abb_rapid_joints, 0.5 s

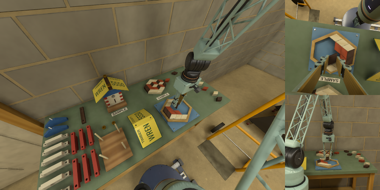R joints -26 26 130 0 24 -35, 531 248 87, 0 0 -100, -87 49 0, 33. Torso joints 47. Base. Camera 45 250 671, 54 34 -77, 53 -85 0
MoveAbsJ [-26.3,26.3,129.8,0.1,23.8,-34.5], vmax, fine, tool0;
g_MoveTo 33.0;
Set_torso [46.6];
Set_base [0.0,0.0,0.0];

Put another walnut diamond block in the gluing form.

MoveAbsJ [-26.4,27.6,130.3,0.4,22.0,-34.6], vmax, fine, tool0;
g_MoveTo 25.2;
Set_base [0.0,0.1,0.0];
